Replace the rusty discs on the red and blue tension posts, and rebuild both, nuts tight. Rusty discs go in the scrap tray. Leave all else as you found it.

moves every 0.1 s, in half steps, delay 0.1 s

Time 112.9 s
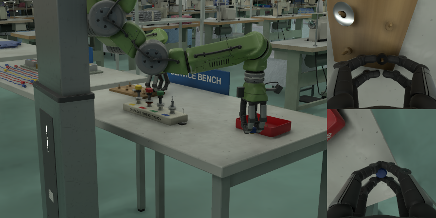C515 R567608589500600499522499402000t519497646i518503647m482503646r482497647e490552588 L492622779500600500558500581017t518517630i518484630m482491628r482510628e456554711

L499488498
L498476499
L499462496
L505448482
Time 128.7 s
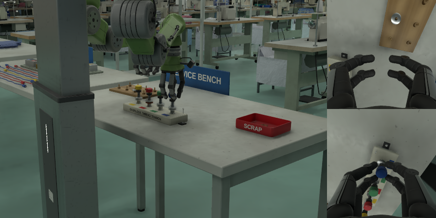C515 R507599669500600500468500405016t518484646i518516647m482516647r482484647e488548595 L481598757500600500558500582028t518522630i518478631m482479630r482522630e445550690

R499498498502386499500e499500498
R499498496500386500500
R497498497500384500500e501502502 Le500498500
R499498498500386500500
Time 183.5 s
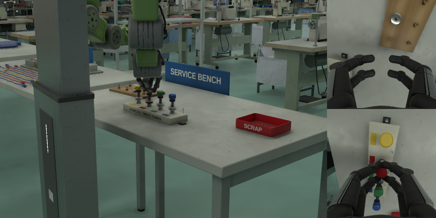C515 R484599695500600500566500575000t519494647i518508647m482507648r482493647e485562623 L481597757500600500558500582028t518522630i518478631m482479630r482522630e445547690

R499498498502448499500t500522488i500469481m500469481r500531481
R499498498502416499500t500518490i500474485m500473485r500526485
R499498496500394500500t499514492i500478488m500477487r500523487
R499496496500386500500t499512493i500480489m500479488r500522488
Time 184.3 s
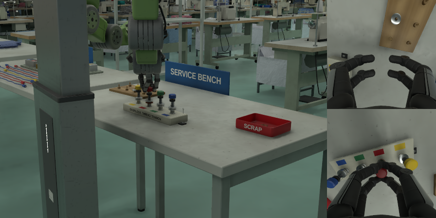C515 R485599696500600500438500579000t519498645i518505646m482503645r482496646e485558621 L481598757500600500558500582028t518522630i518478631m482479630r482522630e445547690

R499498496500386500500m500485492
R499498496500384500500i500484492
R499498496500384500500r500516492
R499498496500386500500
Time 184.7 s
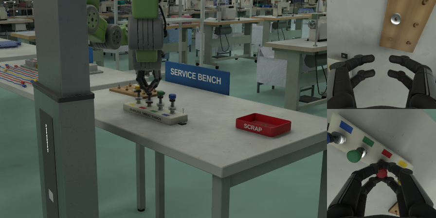C515 R485599696500600500400500507000t519498645i518505646m482503646r482496646e485555620 L481598757500600500558500582028t518522630i518478631m482479630r482522630e445547690

R499498496500386500500
R499498496500386500500t499508496i500485493m500486493r500515492
R499498498500386500500
R499500498500386500500
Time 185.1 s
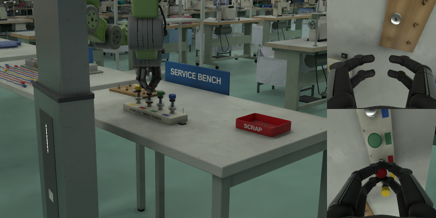C515 R484599695500600500420500440000t519498645i518504646m482503646r482496646e485552620 L481597757500600500558500582028t518522630i518478631m482479630r482522630e445547690

R499498498502384499500i500486493m500487493r500514493
R499498498502384499500
R499498496500386500500
R499498496500386500500
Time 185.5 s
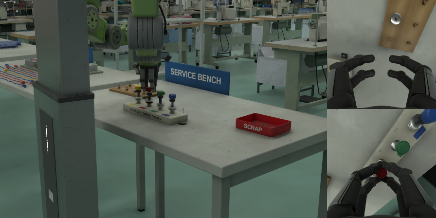C515 R484599696500600500500500400000t519498646i518505646m482503645r482496646e485548619 L481598757500600500558500582028t518522630i518478631m482479630r482522630e445547690

R499498498500386500500
R499500498502384499500
R499498498502384499500
R499498496500386500500m500487494
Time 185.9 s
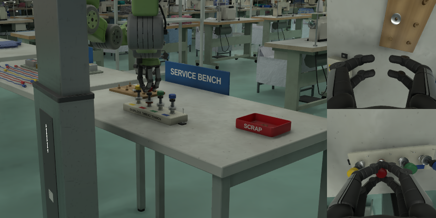C515 R485599696500600500574500433000t519498646i518505646m482503645r482496646e485545619 L481598757500600500558500582028t518522630i518478631m482479630r482522630e445547690

R499498496500386500500
R499498498500386500500t499508496
R499498498500402500500i500487494m500488494r500513494
R499498498500430500500
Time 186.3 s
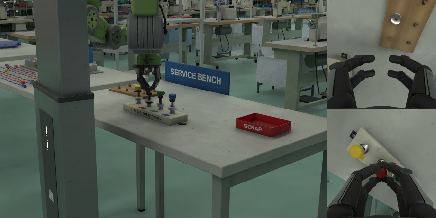C515 R485599696500600500600500505000t519498646i518504646m482503646r482496646e485541619 L481598757500600500558500582028t518522630i518478631m482479630r482522630e445547690

R499498496500460500500t499507496
R499496496i500488494m500489494r500512494
R499494498500496500500t499507497
Rt499508496i500486493m500487493r500514493
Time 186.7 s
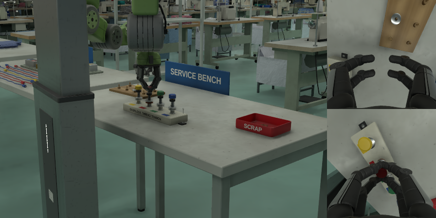C515 R484598695500600500597500523000t519498645i518504646m482503646r482496646e485540619 L481598757500600500558500582028t518522630i518478631m482479630r482522630e445547690

Rt499509496m500486493
Rt499508496i500487493m500487494r500513493
Rm500488494
R499490496i500488494r500512494
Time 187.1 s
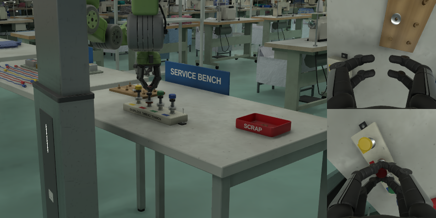C515 R485598696500600500597500523000t519497646i518504646m482503646r482497646e485540619 L481598757500600500558500582028t518522630i518478631m482479630r482522630e445547690

R499474496i500487494r500513494
R511462488500504500500m500487494e504498493 L508498491500502500500
R532454472500512500500e509506481 L522496481500504500500
R555462451500522500500t499507496i500488494m500489494r500512494e515518465 L545494468500508500500e503500497
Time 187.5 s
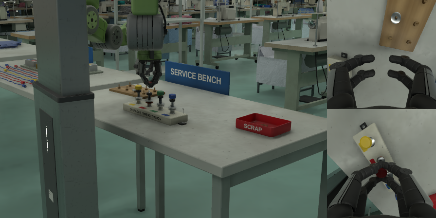C515 R487591693500600500598500519000t519498646i518504646m482503646r482496646e486540617 L483598755500600500559500581028t518522630i518478631m482479630r482522630e445547689

R573476436500530500500t499507497i500489495m500489495r500511495 L570492453502512499500
R585494426500534500500r500512494 L585492442500516500500
R590502422500534500500t499508496i500488494m500488494 L593492438500518500500
R590508422498536499500t499506497i500490495m500491495r500510495 L595492438500518500500
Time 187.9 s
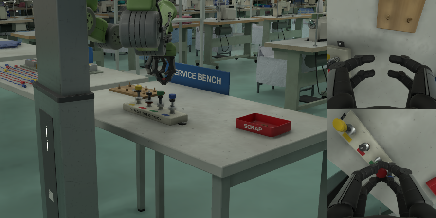C515 R504589679499600501600501497000t519498646i518504646m482503646r482496646e489542605 L500596745500600500567500574028t518522630i518478631m482479630r482522630e449546688

R589510425498536499500 L595492438499516498500
R587514425498536499500m500490495r500511495 L592492436499516498500
R589516425498534499500t499507497i500489495m500489495r500512494 L590492435499518498500
R588516423499534498500 L565490423499522498500
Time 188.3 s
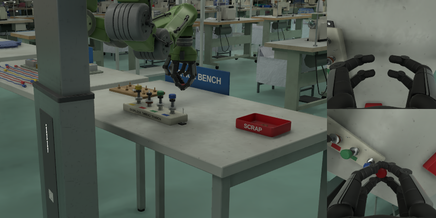C515 R522591664499600500596501472000t519497646i518504646m482503646r482496646e489544596 L519595732500600500576500565028t518522630i518478631m482479630r482522630e457544688

R588516423499536498500r500511494 L526490407499524498500
R586516423499536498500t499506497i500491496m500491496r500510495 L477490405499524498500
R586514423498536499500t499505497m500492496r500509496 L434490415498522501500
R586514423498536499500m500491496 L408492426498520501500
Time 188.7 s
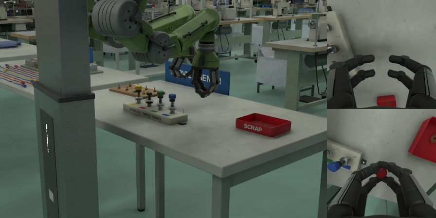C515 R540594648499600501586501449000t519497646i518504646m482503646r482496646e489545592 L517593713500600501586499551028t518522630i518478631m482479630r482522630e449544680

R587516425499534498500t499506497i500490495m500490495r500510495 L401496430498518501500
R589518427499534498500t499508496i500488494m500488494r500512494 L402498432498516501500
R591518426498536499500 L404498434498516501500
R586514422498536499500 L414504439499516502500
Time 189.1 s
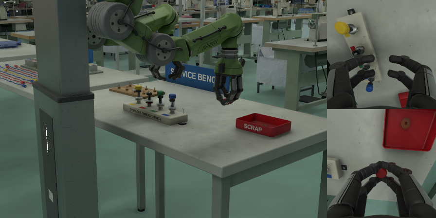C515 R556597635499600501573501431000t519497646i518504646m482503646r482496646e492546593 L500592701501600501591499542028t518522630i518478631m482479630r482522630e432544672

R578516415499538498500r500513494 L425512449499514502500
R562518405499538498500 L446518465499510502500
R539518397499540498500 L470524482
R514518390498538499500r500512494 L488522493
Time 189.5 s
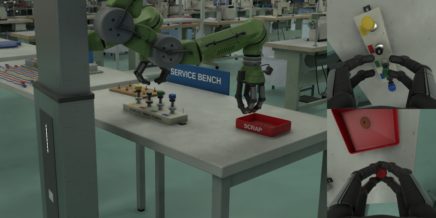C515 R571601617499600501552501415000t519497646i518504646m482503646r482496647e499548593 L487595691501600501594499533028t518522630i518478631m482479630r482522630e416549666

R492516390498536499500m500489495
R477518398498532499500
R475516413498528499500
R480518437498520501500t499507497i500489495
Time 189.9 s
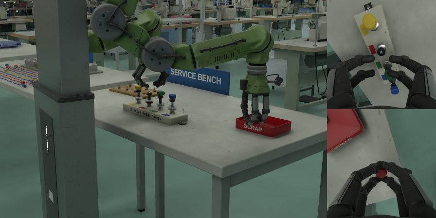C515 R569604595500600501529501404000t519497646i518504646m482503646r482496646e494550589 L486597691500600500594500533028t518522630i518478631m482479630r482522630e415550666

R487522462498512501500
R493518483
R496510495t499506497i500491495m500491495r500510495
Ri500491496m500491496r500509496
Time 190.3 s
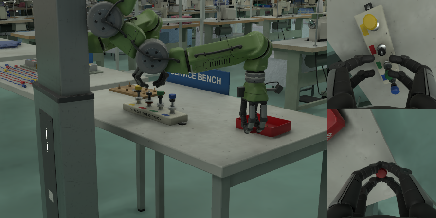C515 R567608588500600500522500402000t519497646i518504646m482503646r482496646e490551588 L486597691500600500594500534028t518522630i518478631m482479630r482522630e415550666

R500500500r500509495 L498500499
Rt499507497i500490495m500490495r500511495
Rt499506497r500510495
Ri500490495
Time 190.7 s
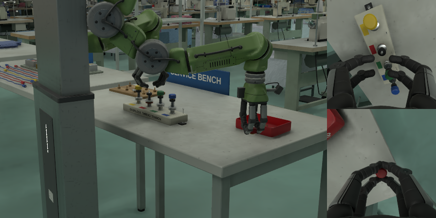C515 R567608588500600500522500402000t519497646i518504646m482503646r482496646e490552588 L486597691500600500594500534028t518522630i518478631m482479630r482522630e415550666

hold
Rt499507497i500490495r500511495
Rm500490495
Re498488501 Le500490500
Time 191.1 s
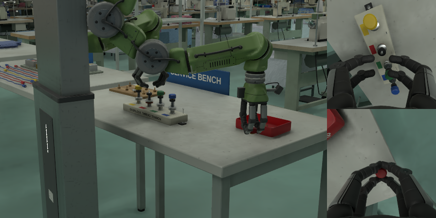C515 R567608588500600500522500402000t519497646i518504646m482503646r482496646e490552588 L486597691500600500594500534028t518522630i518478631m482479630r482522630e415550666

R509502504t499506497i500491496m500491496r500510495
R527508507m500492496r500509495
R536512510
R536510510m500491496r500510495
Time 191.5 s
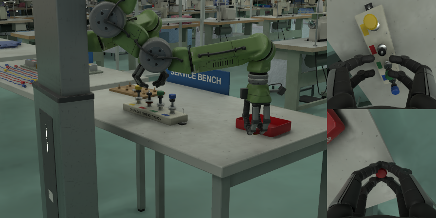C515 R571610589499600500522500402000t519497646i518504646m482503646r482496646e495551588 L486597691500600500594500534028t518522630i518478631m482479630r482522630e415549666

R525506507t499507497i500490495m500490495r500511495
Ri500489495
Ri500490495
Rt499506497i500491496m500491496r500509496
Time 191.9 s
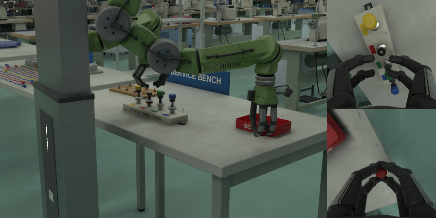C515 R575611590499600500522500402000t519497646i518504646m482502646r482496646e498551588 L486597691500600500594500534028t518522630i518478631m482479630r482522630e415549666

Ri500492496m500492496
hold
hold
Ri500491496m500491496r500510495
R498500501i500490496
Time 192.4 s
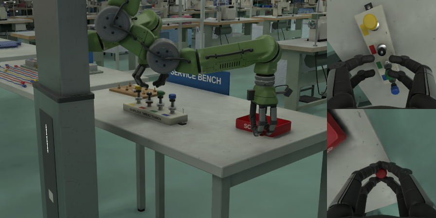C515 R575611590500600500522500402000t519497646i518504646m482502646r482496646e498551588 L486597691500600500594500534028t518522630i518478631m482479630r482522630e415549666

hold
Ri500491496
Rm500492496r500509496
L498502501
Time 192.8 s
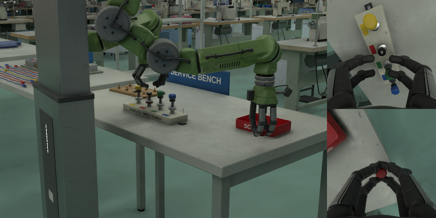C515 R575611590500600500522500402000t519497646i518504646m482503646r482496646e498551588 L486597691500600500594500534028t518522630i518478631m482479630r482522630e415549666

L498514501
L497526503
L496536501
L498540501t500496500i500503500m500503500r500497500
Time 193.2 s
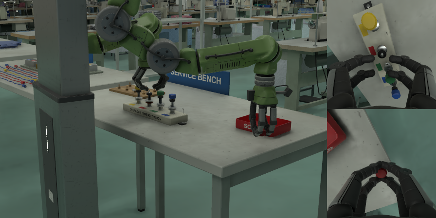C515 R575611590500600500522500402000t519497646i518504646m482502646r482496646e498551588 L486602691500600500594500534028t518522630i518478631m482479630r482522630e414551666

L498534501t500494500i500509500m500508500r500491500
L500522500i500507500m500510500r500490500
L500510500t500497500i500505500m500504500r500495500
Lt500502500i500501499m500501500
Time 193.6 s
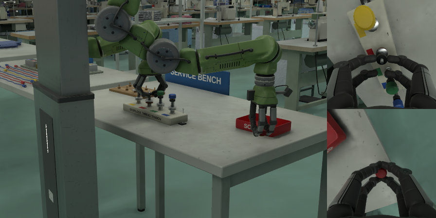C515 R575611590500600500522500402000t519497646i518504646m482502646r482496646e498551588 L486607691500600500594500533018t518518631i518483631m482487630r482514630e414553666

Lt500500499i500504498m500501499r500499499
Li500505497m500502498r500497498
Lt500496498i500506498m500504498r500496498
Lt500496499i500505499
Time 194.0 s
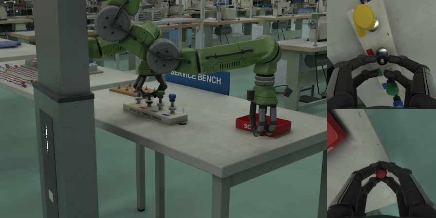C515 R575611590500600500522500402000t519497646i518504646m482502646r482496646e498551588 L486607691500600500594500534018t518518630i518485630m482488629r482511629e414553665

hold
Lm500501500
L498500501
hold
hold
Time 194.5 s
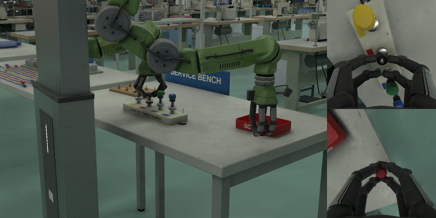C515 R575611590500600500522500402000t519497646i518504646m482502646r482496646e498551588 L486607691500600500594500534017t518518631i518485631m482490628r482510628e414553665

hold
L498496501
L498492501
L498484501e502504501
L498478501e504504501
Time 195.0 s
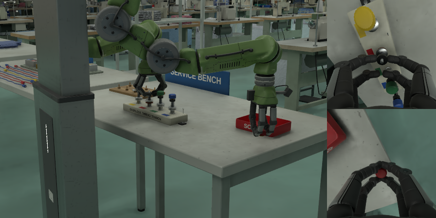C515 R575611590500600500522500402000t519497646i518504646m482502646r482496646e498551588 L486605691500600500594500534017t518518631i518485631m482490628r482510628e414553665

L500470500e505502503
L502460501e511496503
L513450511500498500500e527494509
L532444524500494500500
